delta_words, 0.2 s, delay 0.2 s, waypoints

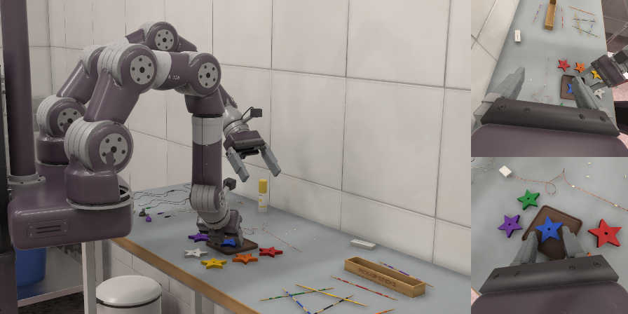R -16 544 1595, 20 68 71, 96 -1 -27, 50. L 66 402 1710, 44 67 -60, -81 0 -59, 94. Base. Camera 569, 0 21 98, 100 0 0

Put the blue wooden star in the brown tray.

R left 1 up 14 near 3 tipaway 0 open 16 L right 0 tipaway 0 B501500500
